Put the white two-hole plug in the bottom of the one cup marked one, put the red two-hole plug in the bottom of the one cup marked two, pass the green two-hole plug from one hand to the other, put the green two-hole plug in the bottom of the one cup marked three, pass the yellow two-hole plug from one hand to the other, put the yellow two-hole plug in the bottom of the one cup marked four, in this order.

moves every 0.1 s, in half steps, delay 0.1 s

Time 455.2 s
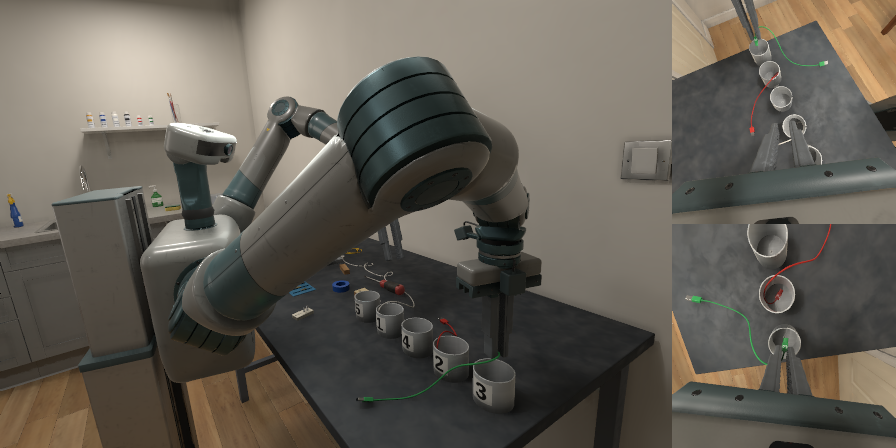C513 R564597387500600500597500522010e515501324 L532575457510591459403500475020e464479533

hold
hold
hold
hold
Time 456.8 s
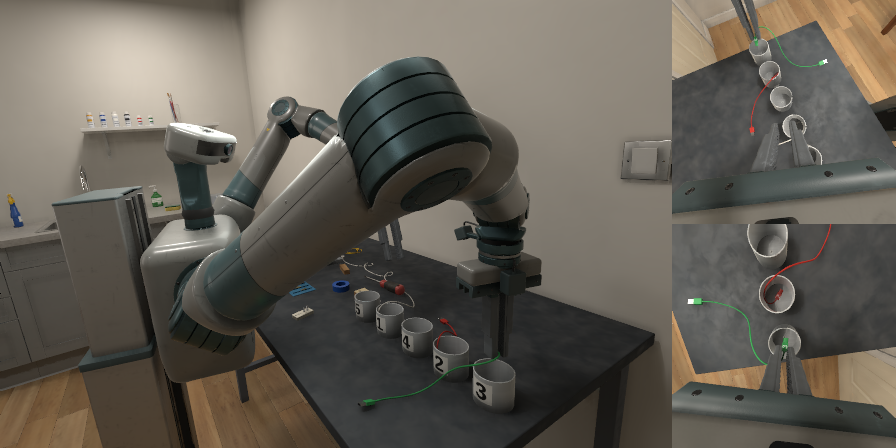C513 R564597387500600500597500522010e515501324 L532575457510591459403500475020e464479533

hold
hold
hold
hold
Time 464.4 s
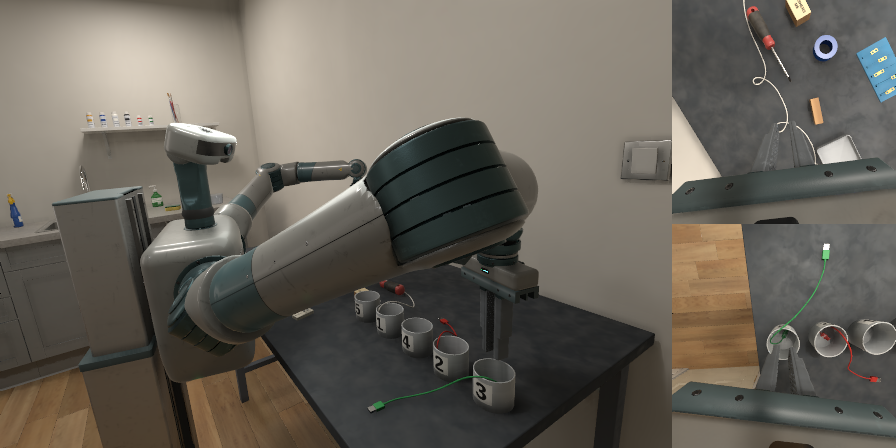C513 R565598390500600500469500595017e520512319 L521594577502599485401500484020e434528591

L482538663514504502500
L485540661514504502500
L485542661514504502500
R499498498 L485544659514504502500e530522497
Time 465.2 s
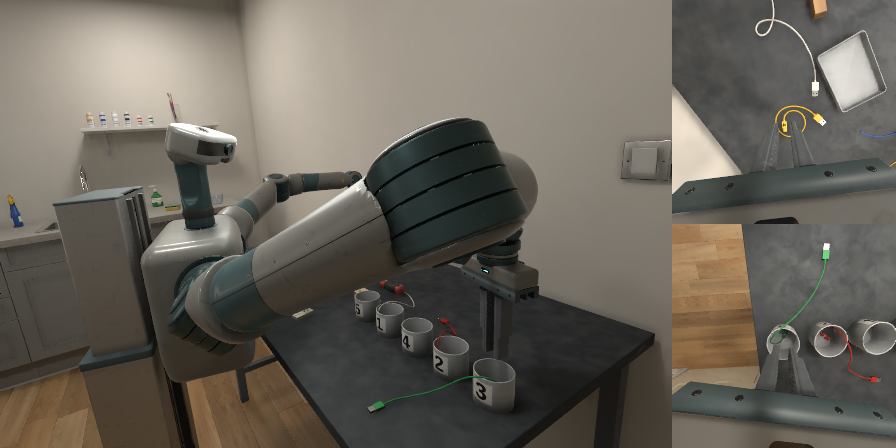C513 R565598390500600499469501595017e520512319 L515609629500600497401500488020e438539594

L500504525e517502496
Le511502499
hold
hold
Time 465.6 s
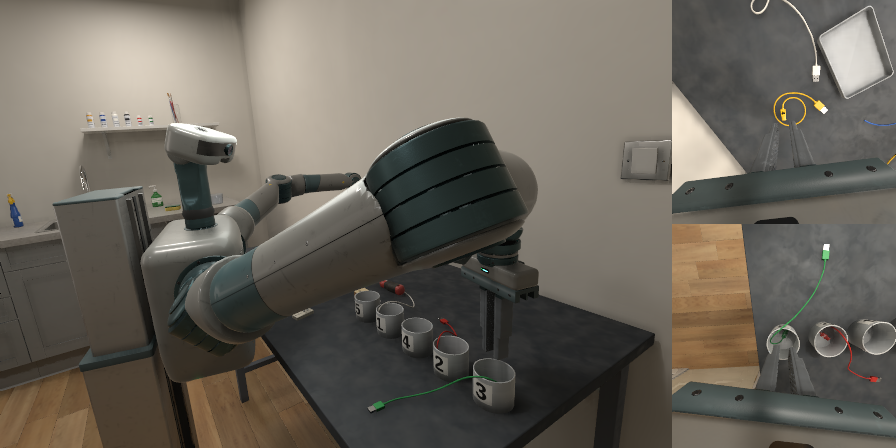C513 R565598390500600499469501595017e520512319 L515610634500600500401500488020e440540593

hold
L498512499500502500500
L498528499500506500500
L496546499502508501500
L498554499502508501500
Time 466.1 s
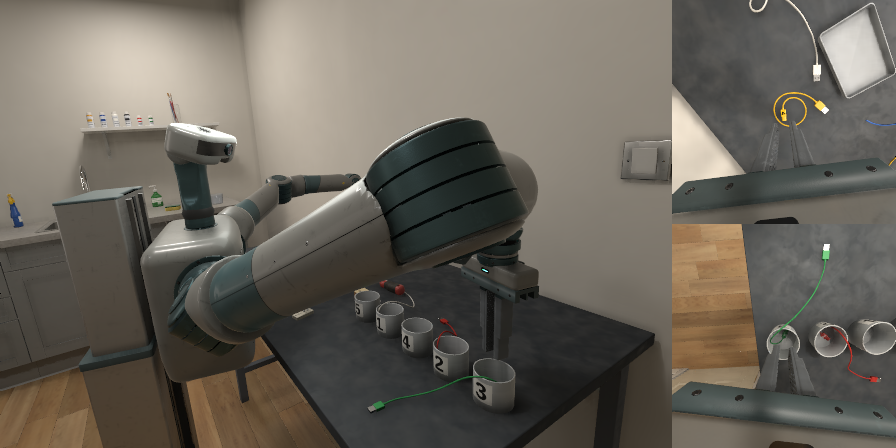C513 R565598389500600500469501595017e520512319 L515613634500600500401500489020e440541593

L499546498502506501500
L499530498500504500500
L499514498
L499504498500502500500
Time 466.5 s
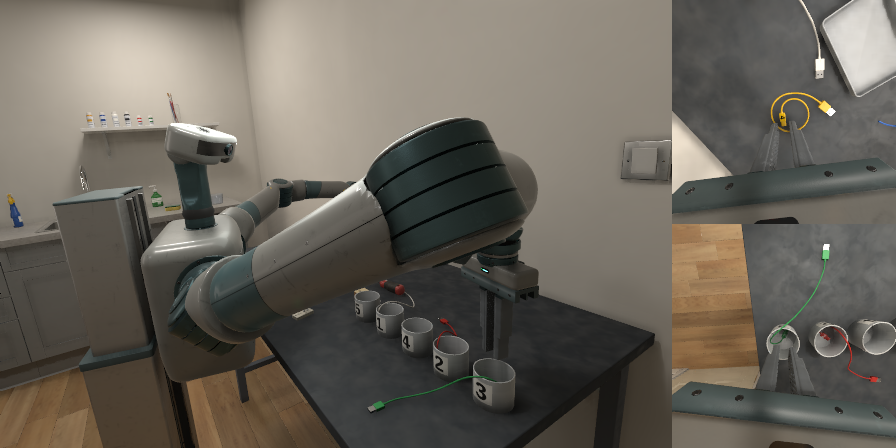C513 R565598390500600499469501595017e520512319 L515621634500600501400500493020e440545594

hold
hold
hold
L499498498500500500490
L499498498500500500490
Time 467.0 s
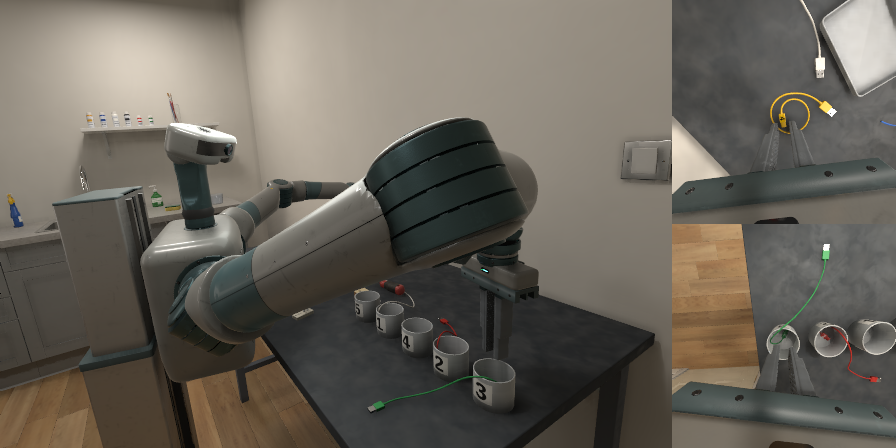C513 R565598390500600500469501595017e520512319 L515621634500600500400500494020e440545594

L499498498500500500494
L499498498500500500495
hold
hold
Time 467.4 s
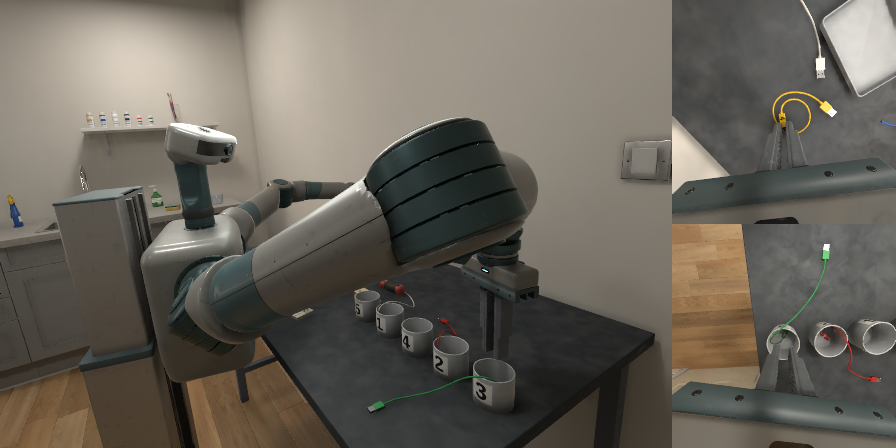C513 R565598390500600499469501595017e520512319 L515621634500600500400500494008e440545594

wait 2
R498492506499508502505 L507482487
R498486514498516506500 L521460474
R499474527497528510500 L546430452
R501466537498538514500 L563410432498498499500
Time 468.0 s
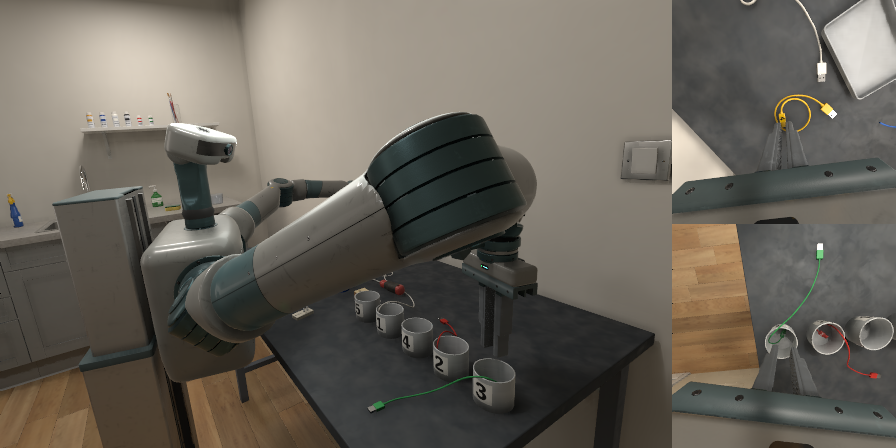C513 R565597391498600499475501597022e521511321 L517618632500600500400500494008e441544594

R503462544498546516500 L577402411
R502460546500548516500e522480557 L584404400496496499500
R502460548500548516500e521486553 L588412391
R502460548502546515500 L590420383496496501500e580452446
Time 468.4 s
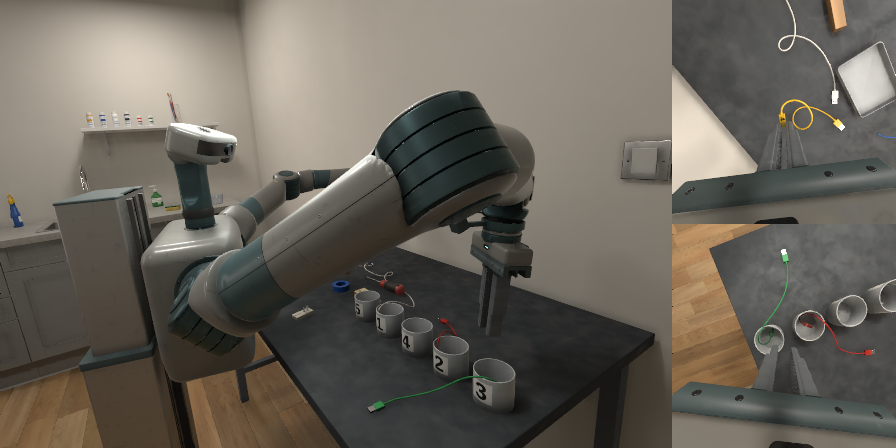C513 R565591399489599500500500600022e523506330 L530603618500600499400500493008e449537589

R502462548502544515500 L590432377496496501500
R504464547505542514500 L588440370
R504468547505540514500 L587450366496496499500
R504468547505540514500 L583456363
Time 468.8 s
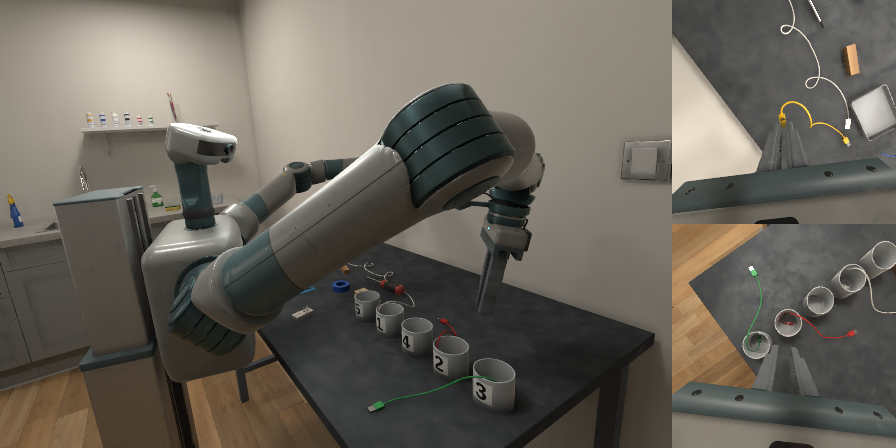C513 R566585407481598505526500597022e526504337 L546592598500600497400500490008e461529581

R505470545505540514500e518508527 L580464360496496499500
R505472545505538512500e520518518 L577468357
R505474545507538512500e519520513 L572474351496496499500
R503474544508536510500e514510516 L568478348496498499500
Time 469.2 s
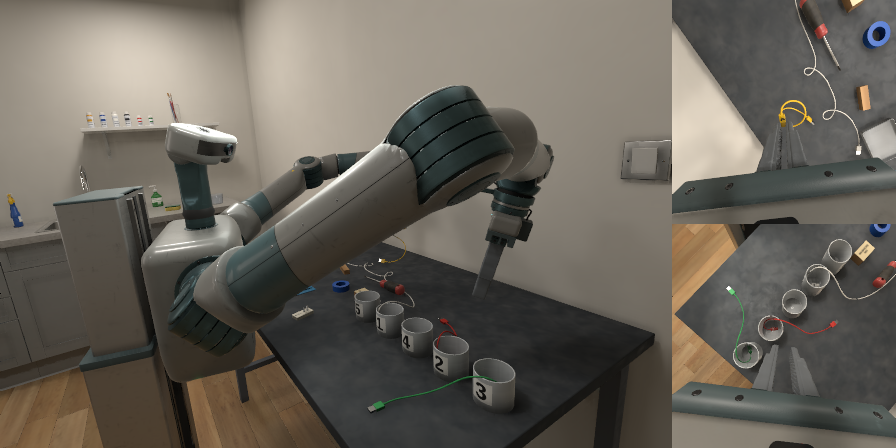C513 R567580415475596512547501588022e528504342 L560586574500600496401500488008e473525571

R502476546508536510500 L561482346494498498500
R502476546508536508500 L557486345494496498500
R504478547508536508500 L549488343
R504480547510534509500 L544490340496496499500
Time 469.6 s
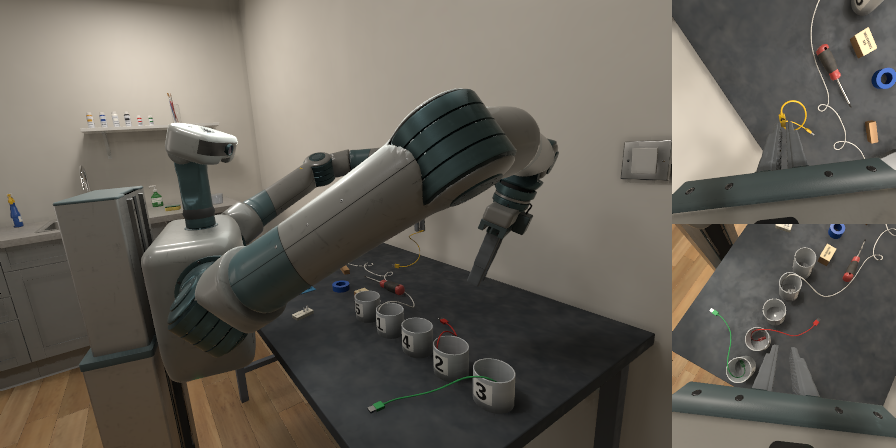C513 R568576423473594522565500576022e529504344 L571583548501600493401500486008e484522560

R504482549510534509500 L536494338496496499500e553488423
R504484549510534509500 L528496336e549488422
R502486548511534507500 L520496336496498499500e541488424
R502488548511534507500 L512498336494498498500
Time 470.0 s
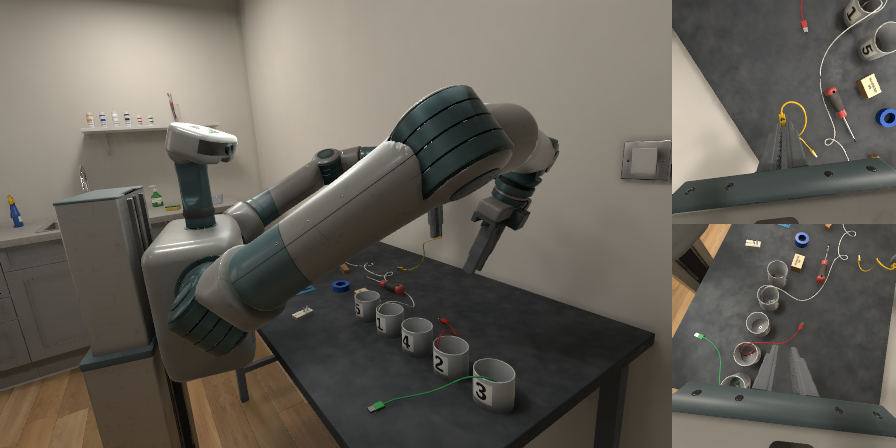C513 R569573431474591532579501562022e529503346 L577582521501600492401500484008e492519548

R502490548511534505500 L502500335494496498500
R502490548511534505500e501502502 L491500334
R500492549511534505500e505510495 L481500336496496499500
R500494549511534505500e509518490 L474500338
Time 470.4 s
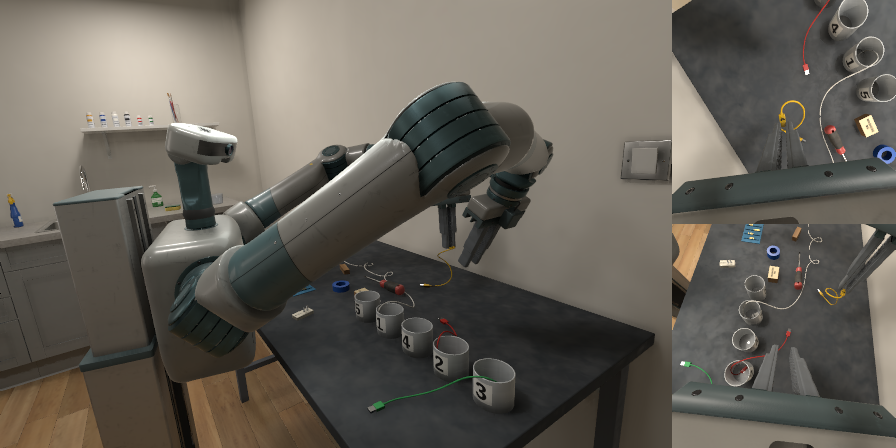C513 R570572439478588542589500545022e529503346 L578582493502599490402500483008e498517536

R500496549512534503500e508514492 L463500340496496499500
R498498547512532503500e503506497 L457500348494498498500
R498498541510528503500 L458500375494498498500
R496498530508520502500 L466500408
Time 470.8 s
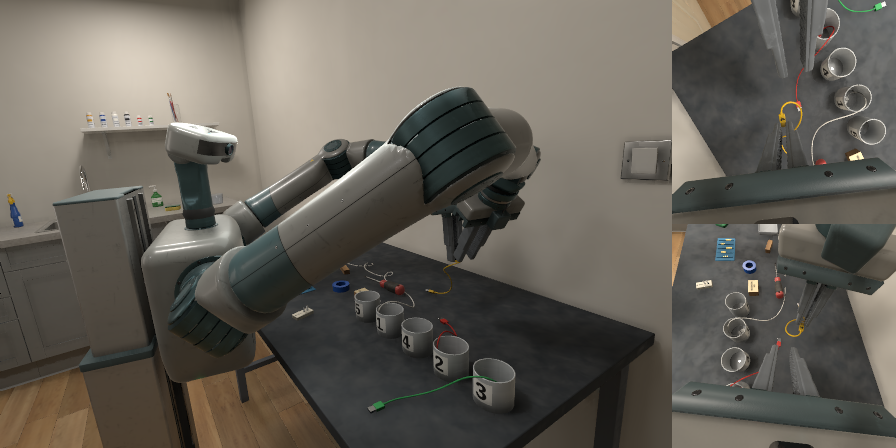C513 R570572446485584551596500527022e529504344 L572583466502599488402500481008e500513525

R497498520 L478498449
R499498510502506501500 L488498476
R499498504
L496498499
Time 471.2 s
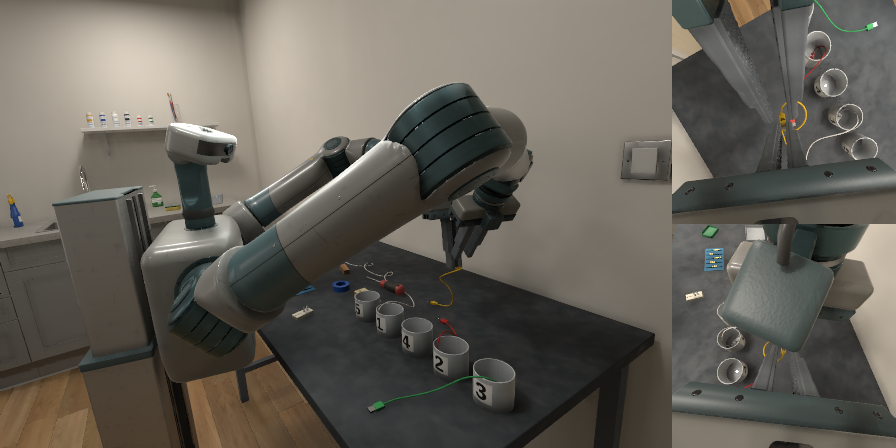C513 R571572450489583555598500520022e528503345 L569583457503599487402500480008e501511520

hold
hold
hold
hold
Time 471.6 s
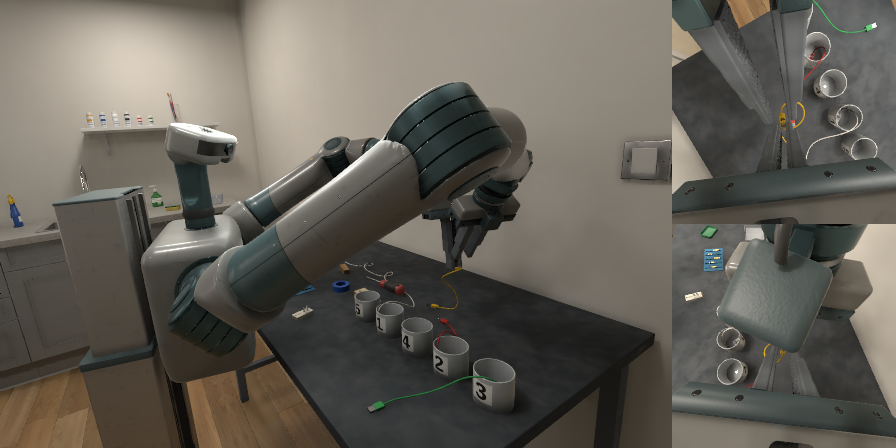C513 R570572450489583555598500520022e528503344 L569583457503599487402500480008e501511520

hold
hold
hold
hold
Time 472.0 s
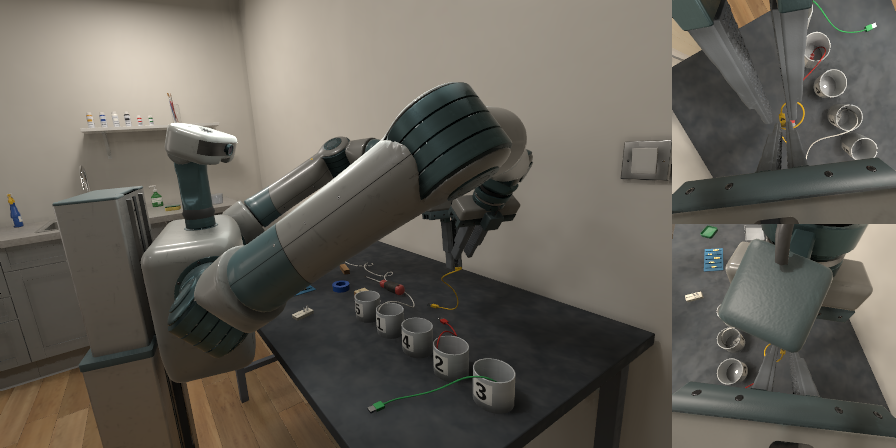C513 R570572450489583555598500520022e528503344 L569583457503599487402500480008e501511520

hold
hold
hold
hold
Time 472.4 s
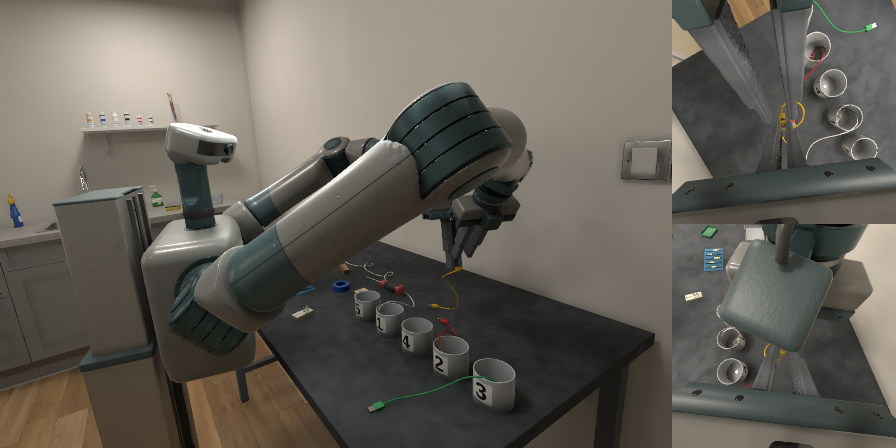C513 R570572450489583555598500520022e528503344 L569583457503599487402500480008e501511520

hold
hold
R497510503
R497526505
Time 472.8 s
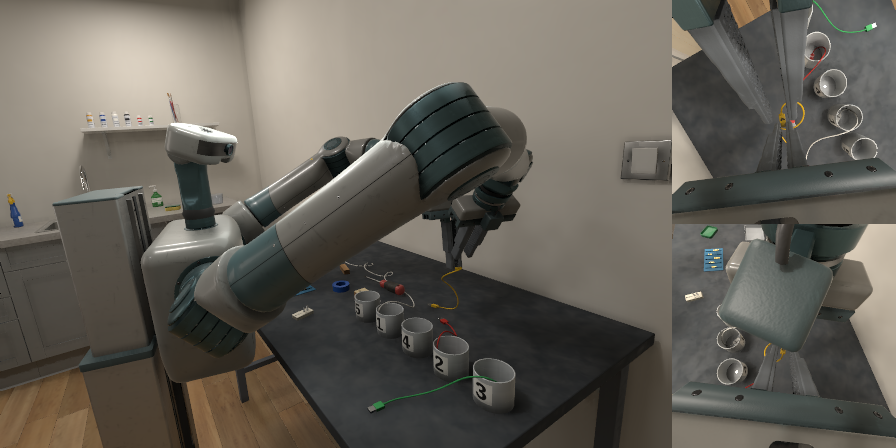C513 R570572450489583555598500520022e528503344 L569583457503599487402500480008e501511520

R496546509
R496556509
R496550509501500498500
R497534505
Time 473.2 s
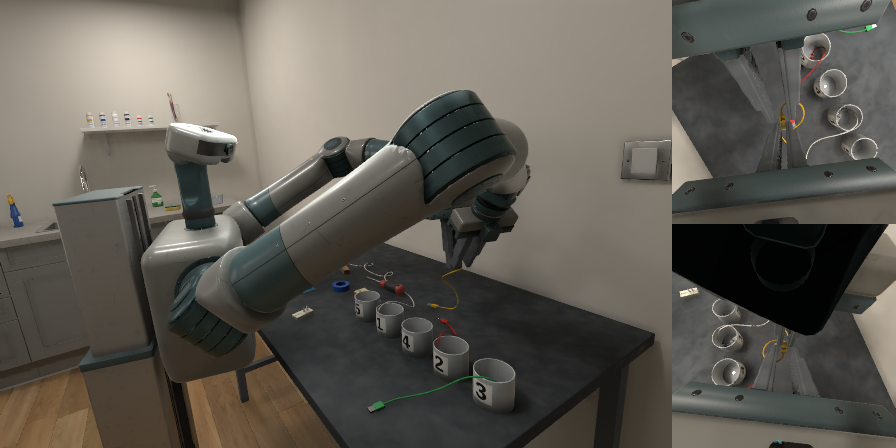C513 R570580451489583555598500520022e530505345 L569583457503599487402500480008e501511520

R497518503
hold
hold
hold
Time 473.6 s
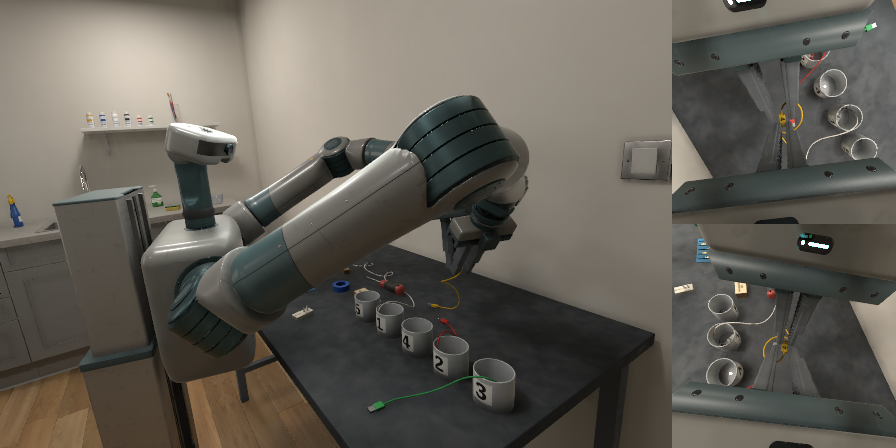C513 R570583451489583555598500520022e531506346 L569583457503599487402500480008e501511520

R498498501500500500478
hold
hold
hold
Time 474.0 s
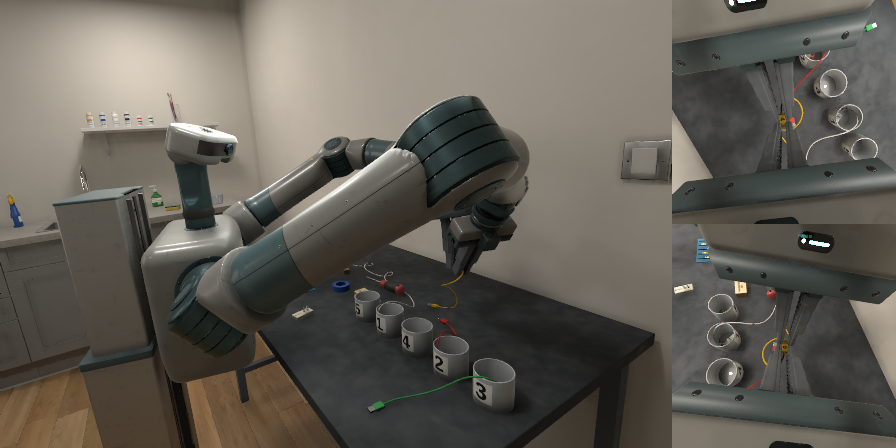C513 R570583451489583555598500520010e531506346 L569583457503599487402500480008e501511520

hold
hold
hold
L498498501500500500511
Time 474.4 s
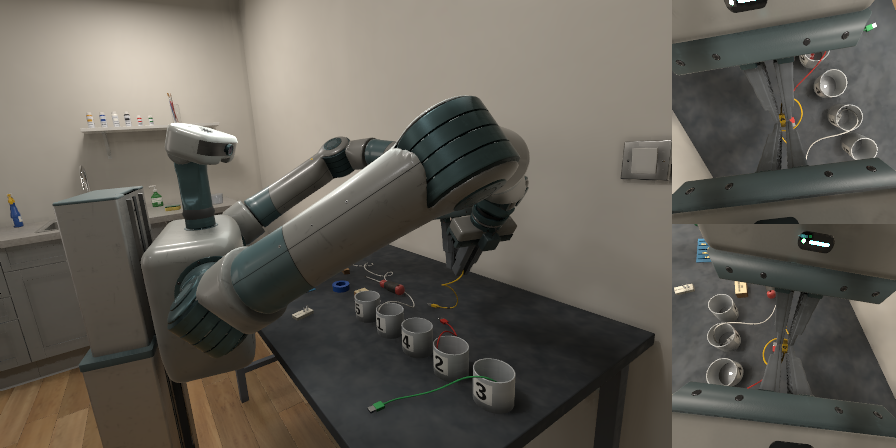C513 R570583451489583555598500520010e531506346 L569583457503599487402500480008e501511520

hold
hold
hold
R494500498 L496492509
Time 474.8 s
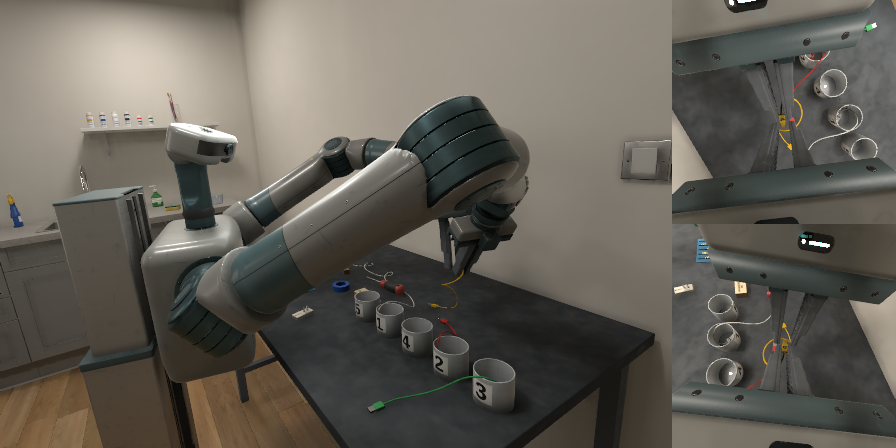C513 R570583451489583555598500520010e531506346 L569583457502599487402500480019e501511520

R493502496498500499500 L493480521
R478512482488498497500e497492505 L489468541
R456526462475494493500e487476509 L488460563
R428540444459490491500e483472510 L486464577
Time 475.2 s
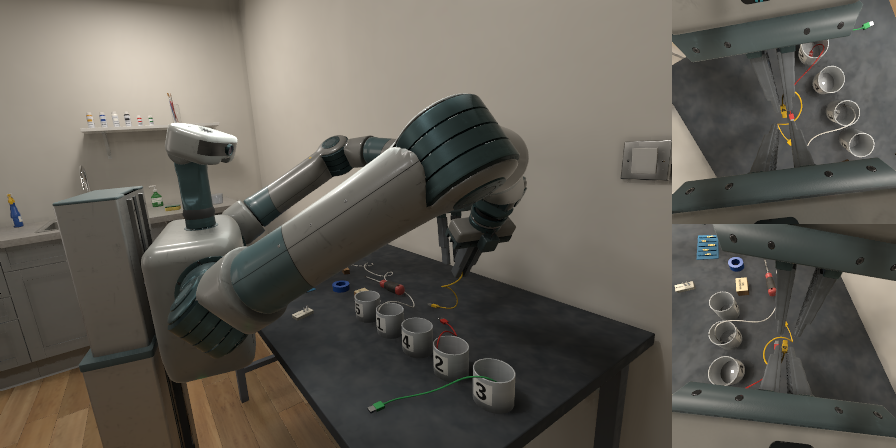C513 R569585449489585552598500520010e530505345 L568580461503599487402500480019e499510522

R406544432447488488500e485476509 L485474581
R391546428441488487500e497490512 L487488581500502500500
R386544429440488484500e512510516 L490500580
R396538440446488484500e528530520 L491506574
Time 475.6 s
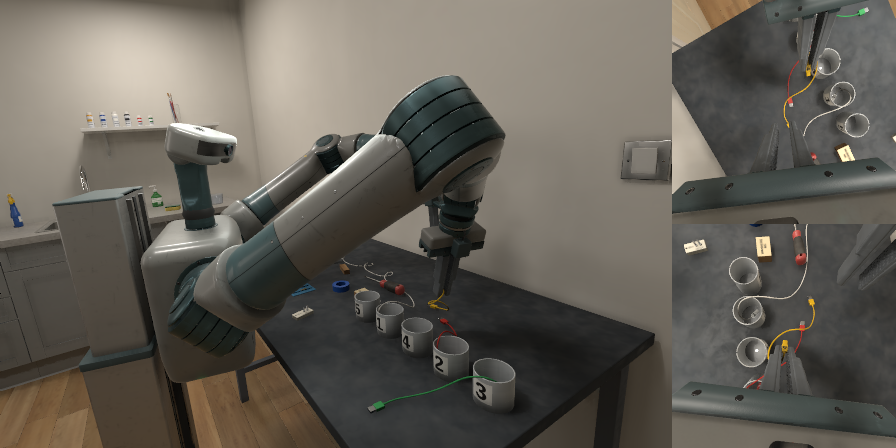C513 R553592438493596526596500527010e527501346 L566576474503599487402500481019e495508531

R417530454456490486500e540544523 L492508562
R445520471470494490500e536542520 L493506542
R471510484e525530515
hold
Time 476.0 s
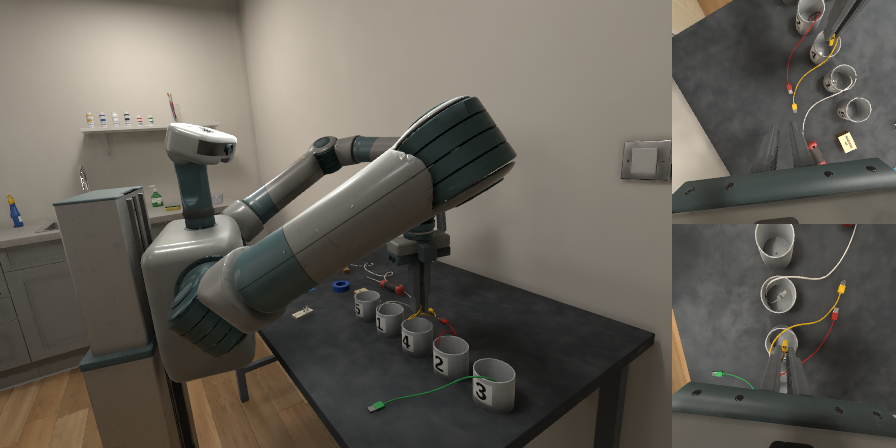C513 R540597431500600502595499532010e532506348 L566578484503599486402500481019e492509539

hold
L498498501
hold
hold
